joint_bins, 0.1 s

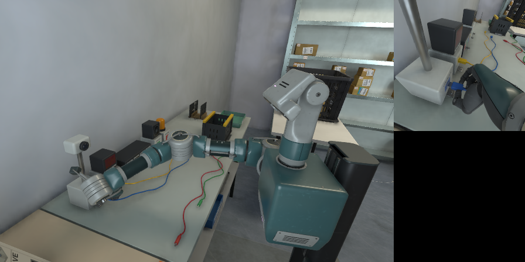R joints 90 4 -103 58 -123 107 -17, 687 -59 39, 46 -14 -88, -22 -97 4, 6, tips 18 32 106, 18 61 108, 6 45 64, -10 42 57, -22 41 52. Torso joints 656. Base. Camera 252 550 630, 12 -91 -39, -99 -15 5

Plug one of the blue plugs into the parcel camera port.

128 127 128 126 128 127 127 0 128 128 128 128 128 128 128 128 128 128 128 128 128 128 128 128 128 128 128
